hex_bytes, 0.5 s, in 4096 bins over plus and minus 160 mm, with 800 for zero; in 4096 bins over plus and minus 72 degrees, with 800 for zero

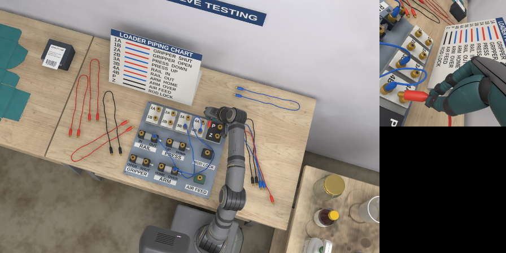R 120 1784 580, 4 100 6, -84 0 54, 0, tips 18 31 105, 20 43 106, 6 38 53. Base. Camera 1957, 2 96 29, 100 -2 0

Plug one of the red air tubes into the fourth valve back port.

8178E6AF38017597F0FFF800800800800800800800800800800800800
